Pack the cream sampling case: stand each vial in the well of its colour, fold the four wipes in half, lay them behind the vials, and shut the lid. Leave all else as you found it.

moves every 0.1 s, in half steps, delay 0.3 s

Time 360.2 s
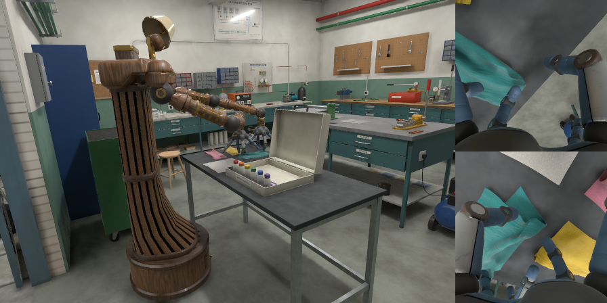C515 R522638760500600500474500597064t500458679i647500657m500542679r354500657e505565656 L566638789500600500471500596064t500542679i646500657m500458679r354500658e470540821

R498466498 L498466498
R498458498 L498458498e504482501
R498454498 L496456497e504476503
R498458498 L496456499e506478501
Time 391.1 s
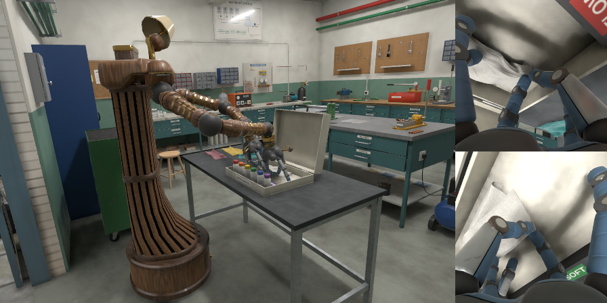C515 R570637627523597513410526464000t500492674i616500677m497511674r384500677e480547548 L544637673523597513408525470000t500508678i616500677m502489682r384500677e495550761

R490496497t500485503i513500490m500517505r486500489 L490496497t500518503i515500489m499479502r486500489
R490496497t500495501i510500493m500507502r493500494 L490498497t500508501i509500492m499491500r492500493
R490498499 L490498499m500498500
R490498499t500501500i504500497 L490498499i503500497
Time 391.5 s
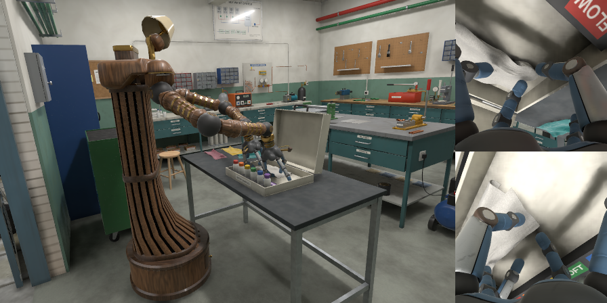C515 R569637627523596513410526464038t500470679i636500665m500528678r359500662e479547547 L543637672523597513408526470035t500527678i639500663m500473678r360500663e495550761

R490496499 L490496499i503500497
R492496497 L490496497i503500497
R492496497 L492498499i503500497
R492496499 L494496499i503500497
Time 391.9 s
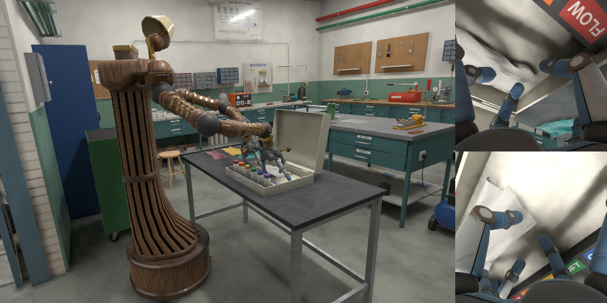C515 R567637626523596513410526464044t500468679i645500658m500532679r355500658e477547546 L541637672523597513408526470045t500532679i642500661m500468679r354500658e494551761

R494490501 L496490501i503500497
R498480502 L496480501
R498468500 L498468502i503500497e506482501
R498458500 L498458502i503500497e508476501
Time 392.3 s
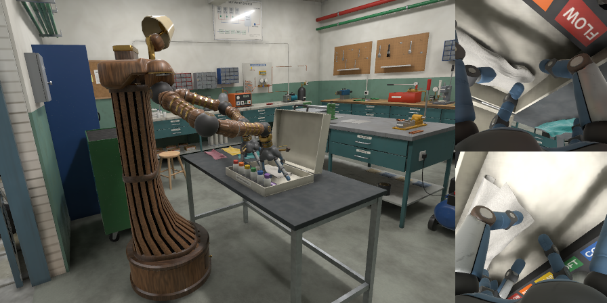C515 R566636625523596513410526464044t500468679i646500658m500532679r355500658e476546545 L540636671523597513408526470045t500532679i640500663m500468679r354500657e494551760

R498448502 L498450502e508476501
R497444504 L498448502i505500496e508474499
R498448502 L500448500
R500454502 L498454500
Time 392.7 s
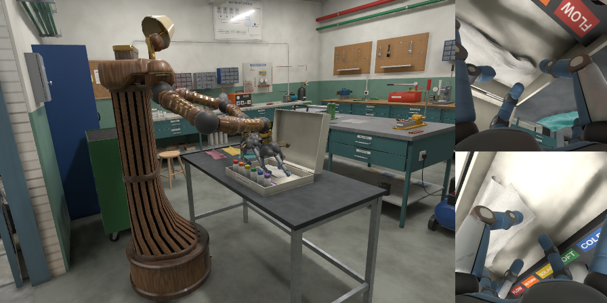C515 R566629625523596513410526464044t500468679i646500658m500532679r355500658e476543544 L540629671523597513408526470045t500532679i637500665m500468679r354500657e496547761

R498466502 L498466502i505500496
R498476502 L498476502i505500496
R498488502 L498488502
hold
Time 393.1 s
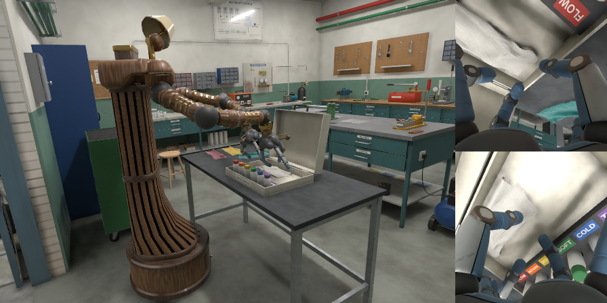C515 R566619625523596513410526464044t500468679i646500658m500532679r355500658e477538542 L540619671523597513408526470045t500532679i641500662m500468679r354500657e497542762

R498498502 Li502500498
hold
R497496504t500501499m500498499 L495498503
R490490511500504502500t500501500m500499500 L494490511498504502500t500496498i501500499m500505498r501500502
R479480519498510502500 L494482525498508502500t500499500i502500498m500501500r499500500
R465468533497514504500 L491472543497512504500t500495498i501500499m500507497r502500502e495484546
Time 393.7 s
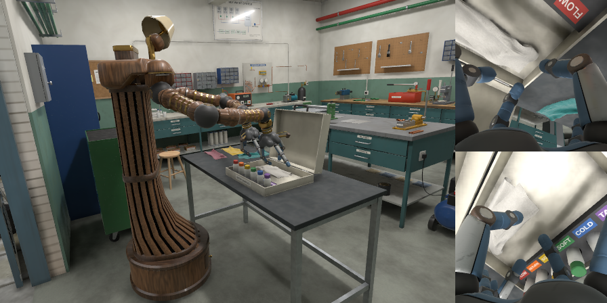C515 R566617625523597513410526464044t500468679i646500658m500532679r355500658e477536542 L540617671523597513408525470045t500532679i644500660m500468679r354500657e497541762

R453464545497520506500 L487466557497518506500t500492496i498500501m500512494r507500506e493476562
R443472558497526508500e531488523 L488472569497524506500t500501501i503500497m500498501r501500500
R434484565497530510500e538496532 L488482577497528508500t500500501i503500497m500501500r497500498
R431492569497534510500e539510538 L490490577499528508500t500506503i503500497m500492504r497500497
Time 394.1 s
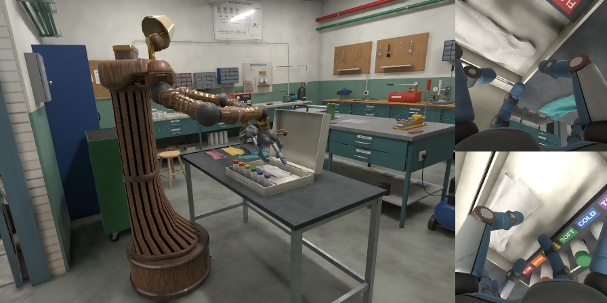C515 R562613629522597511408524470042t500469679i646500658m500531679r355500658e478534543 L539613676522597510406524475040t500530678i642500661m500471678r354500657e496539769

R433498569499534510500e538514540 L491496573499530508500i503500497r495500496
R433500567499534508500e540518546 L494500570499530508500i503500497r496500496
R433500567499534508500e539520548 L496500570501530508500m500498501
R433498571499532508500e540526555 L496498568501530508500
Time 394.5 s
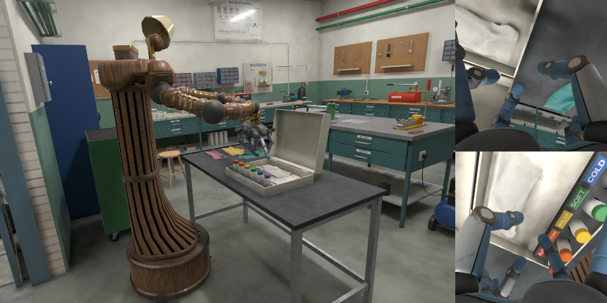C515 R548609642518598504402518491042t500469679i646500657m500531679r355500658e485534548 L537609691519598504402519495035t500528678i639500663m500474677r358500661e492536788

R434498575501532508500e541526561 L496498564501530508500
R436500577501534508500e541530567 L496498564501530506500
R440500578501532508500e540532573 L498498564501528506500
R443500582501530506500e539532577 L498500564501528506500i507499494
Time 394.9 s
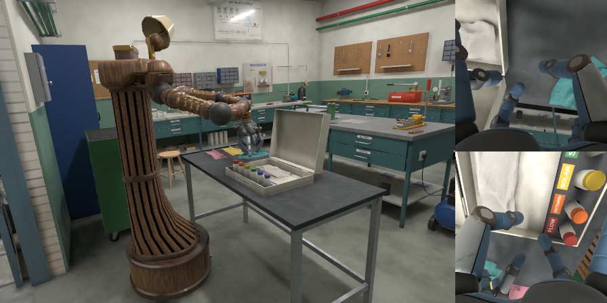C515 R534609657513599499402513517042t500469679i646500657m500531679r354500658e493538558 L536609706513599500403513518042t500531679i637500665m500470678r355500658e485534802

R447502585501530506500e536532580 L500500565501530504500i508499493
R452504588501528504500e534530586 L502500567501530504500i509499493
R458506591501528504500r500501500e531530590 L504502567503530507500i508499492
R462510591501528504500e526530593 L508506570503530507500i508499493
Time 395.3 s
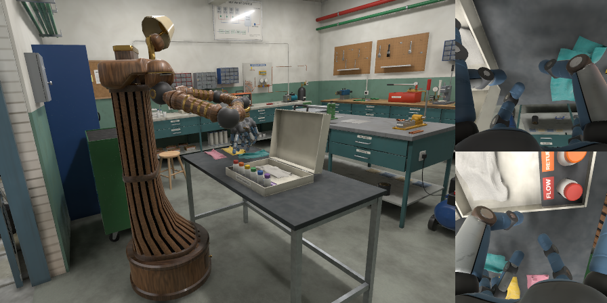C515 R519609677507600498411507544042t500469679i646500657m500531679r355500658e504546578 L536610722508600498410508543042t500531679i638501665m500470679r354500657e477531815

R468512592501526504500e523528592 L512508571503528505500i508499492
R472512593502526502500r500500501e518524594 L514508571503528505500i506499494
R476512593502526502500e514522593 L518510571503530505500
R482512594504524503500e509520590 L522514572504530503500i502499497
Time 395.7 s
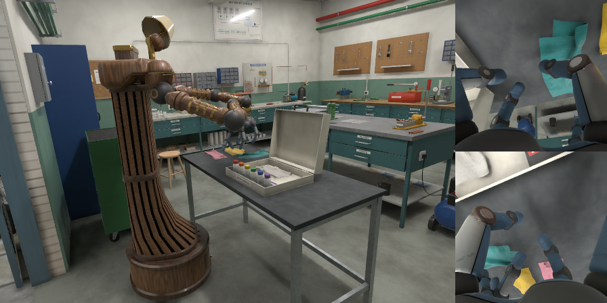C515 R512611694503600498421504562042t500469679i646500657m500531679r354500658e508551592 L537611736504600498421505562042t500531679i645500658m500470679r354500657e473530821

R488514593504524501500e505518590 L524516570504530503500i501500498
R494518592502526498500e503512589 L530518571502530502500
R502520591502526498500r499500500 L536522568502528500500i501501499
R515522591502524498500 L543526563502526500500
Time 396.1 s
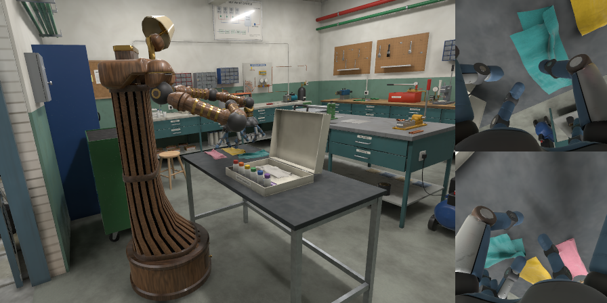C515 R507614716500600499435501576042t500469679i646500657m500531679r354500658e512556613 L541614752501600499438502578042t500531679i647500657m500470679r354500657e468528826

R523526586502522498500 L550530558502524498500
R534532582504520499500 L555532553502522498500i504500496
R541534577504518499500 L555534549502518498500
R543532567502514498500e490494565 L552532542500514498500e525516471
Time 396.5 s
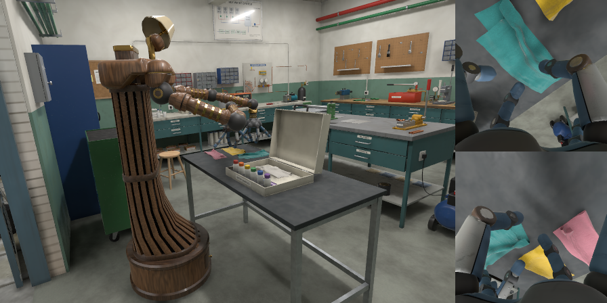C515 R507619737500600499452501588042t500469679i646500657m500531679r354500657e512558634 L550619767499600499457500590042t500531679i643500660m500470679r354500657e467530828

R540528555503512496500e491490557 L547528535500512498500i503500497
R535520540503510496500 L537518526503508496500
R525512524 L524512514503506496500i503500497
R513504510 L512504504
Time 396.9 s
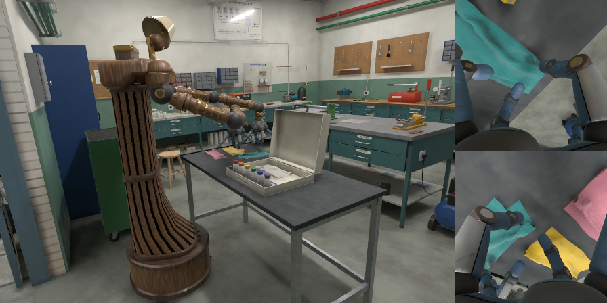C515 R515626754499600499464501593042t500469679i646500657m500531679r355500659e509559651 L562627779499600499471501596042t500531679i643500660m500470679r354500657e470533823

hold
R501498496502500498500 Li503500497
R501498496
R500498498
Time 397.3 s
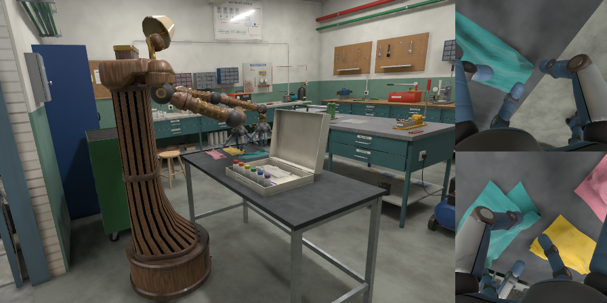C515 R520630761500600499469501595042t500469679i646500657m500531679r355500659e508558658 L568630784500600500476500597042t500531679i642500661m500470679r354500657e473535820

Li503500497
R501498496
R501498494 L499498494i503500497
Li503500497
Li503500497
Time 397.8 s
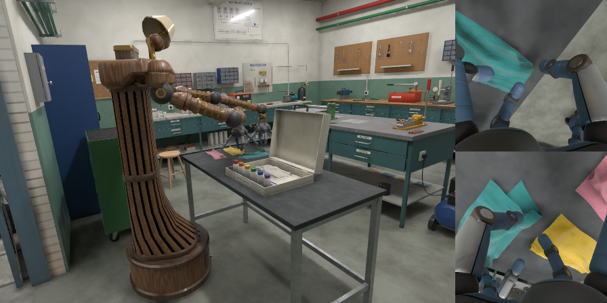C515 R521630761500600500469500595042t500469679i646500657m500531679r355500659e508558657 L568630783500600500475500597042t500531679i641500662m500470679r354500657e473535820

Li503500497
hold
R498500498m500499500 Lt500495500i508500493m500504500
R500502498 L496502497
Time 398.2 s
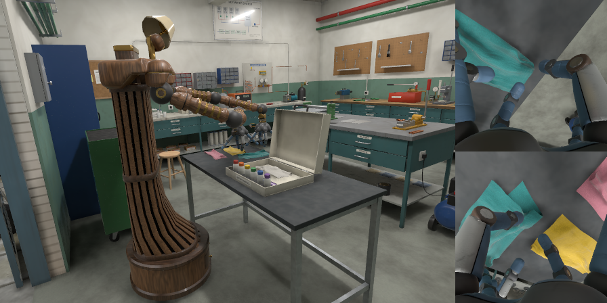C515 R521630761500600500469500595042t500469679i646500657m500531679r355500659e508558657 L568630783500600500475500597042t500531679i638500665m500470679r354500657e473535819

R504508501 L496508497t500499499m500502499
R506514503 L496514497t500493497i504500497m500511495r504500503
R507516505 L496518497t500498499i504500496m500503499r500500501
R507518505 L497520495t500492497i501500499m500511495r503500503
R507522505 L497520495t500488494i496500503m500516491r505500505
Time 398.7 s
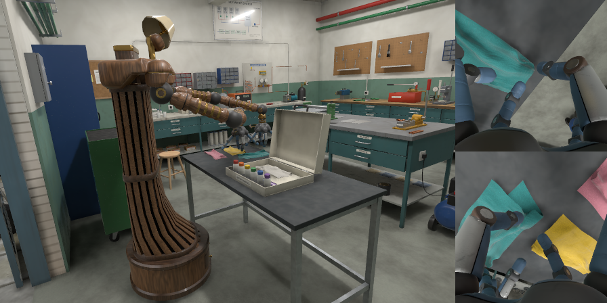C515 R522632761500600500469500595041t500469679i646500657m500530679r355500659e508559658 L568632783500600500475500597035t500527678i642500661m500473678r354500657e473536819

R506524503 L496522497t500487493i492500506m500518489r508500506
R502524500 L496522497t500493497i492500506m500510495r508500506
R500522498 L496520497t500513507i506500495m500483510r494500495
R498516498 L498516498
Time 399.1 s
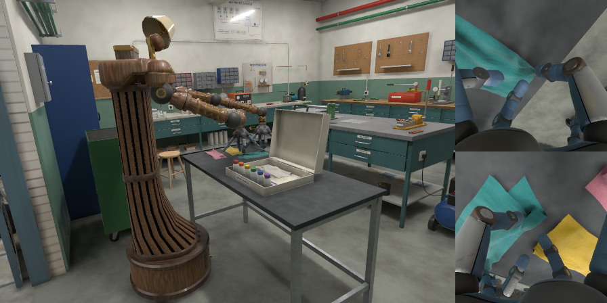C515 R524636763500600500469500595041t500469679i646500657m500530679r355500659e507560660 L568636783500600500475500597016t500519675i643500660m500484673r357500660e473538818

R498510498 L498510498t500512506
R498506498 L498506498r498500498
hold
Lr499500499
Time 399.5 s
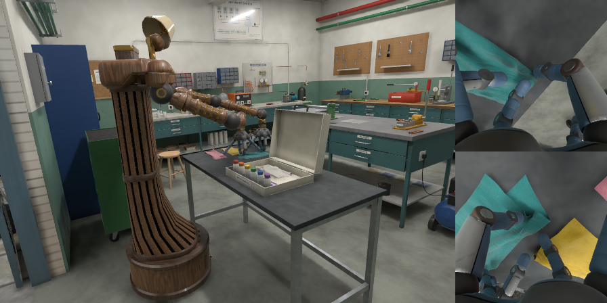C515 R524641763500600500469500595041t500469679i646500657m500530679r355500659e505562660 L568641782500600500475500597022t500522677i643500660m500481676r356500660e473541817

hold
Lr497500497
hold
hold
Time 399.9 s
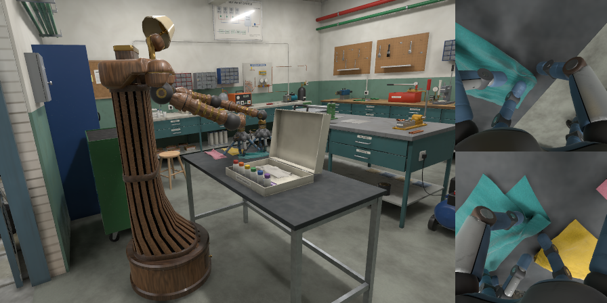C515 R524642763500600500469500595041t500469679i646500657m500530679r355500659e505562660 L568642782500600500475500597033t500526679i646500658m500474679r356500660e473542817

R496498497 Lr497500497
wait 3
R498500498
L498500498
R498500498
R498500498 L498502498
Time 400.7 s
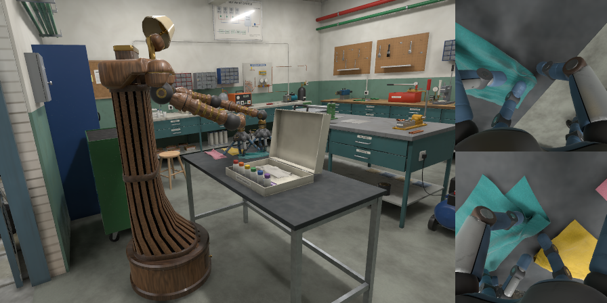C515 R524642763500600500469500595041t500469679i646500657m500530679r355500659e505562660 L568642782500600500475500597033t500526679i646500658m500474679r356500660e473542817

hold
hold
hold
hold
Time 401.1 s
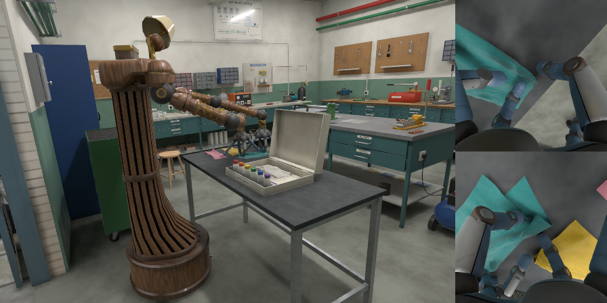C515 R524642763500600500469500595041t500469679i646500657m500530679r355500659e505562660 L568643782500600500475500597033t500526679i646500658m500474679r356500660e473542817

R498500498 L496500497
hold
L498500500
Rt500501500 L498502500
Lm500499501
hold
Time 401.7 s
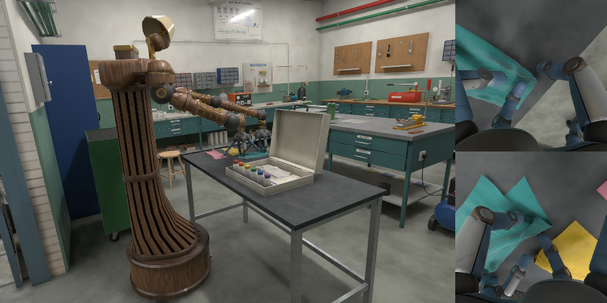C515 R524643763500600500469500595041t500469679i646500657m500530679r355500659e505563660 L568643782500600500475500597032t500526679i646500658m500474679r356500660e473543817

hold
Rt500505500m500495500 Lt500495500m500504501r498500498
hold
Rt500506500m500495500 Lt500494500m500505500
R498500498t500506500m500494500 Lt500494500m500500499r497500497
Rt500506500m500494500 Lt500495500m500499499
Rt500506500m500494500 L498502502t500494500
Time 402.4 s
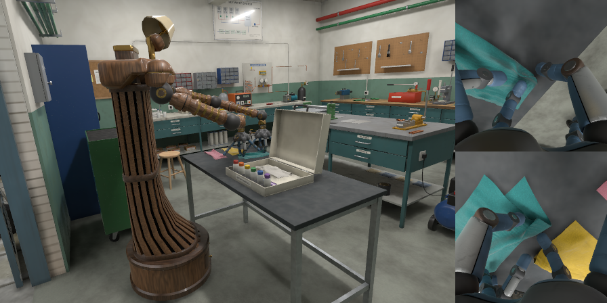C515 R524643763500600500469500595034t500473679i646500657m500527679r355500659e505563660 L568643782501600499475501597028t500523679i646500658m500476679r357500661e473543817

Rt500500499m500494499 L498500500t500494499
Rm500494499 Lt500494500
R498502498m500494499 Lt500495500
R498500498m500495500 Lt500495500m500499500
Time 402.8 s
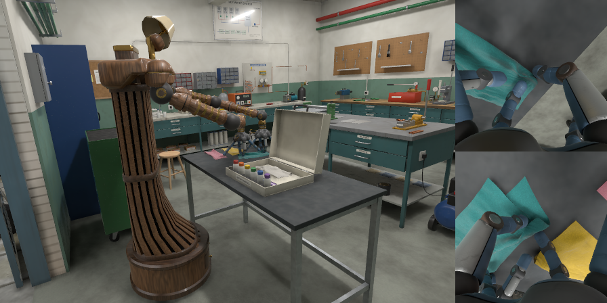C515 R524643763500600500469500595022t500479680i646500657m500521679r355500659e505563660 L568643782500600499475501597021t500516679i646500658m500475678r358500661e473543817

Rm500495500 Lt500495500
R498500498m500495500 Lt500495500
R498502498m500495500 Lt500494501
Rm500495500 L498502500t500494499m500503499
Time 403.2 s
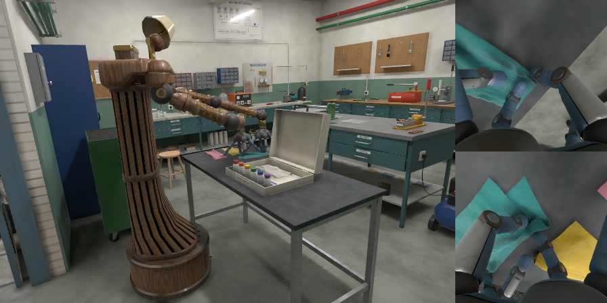C515 R524643763500600500469500595016t500478678i646500657m500514679r355500659e505563660 L568643782500600499475501597014t500509679i646500658m500475678r358500661e473543817

Rm500494500 Lt500489492i496500504m500515493r499500499
Rm500493501 L499502496t500484487i493500506m500526487r503500502
Rm500492500 Lt500485487i493500506m500526485r506500505
R501504494t500503499m500491497 Lt500485489i492500506r507500505
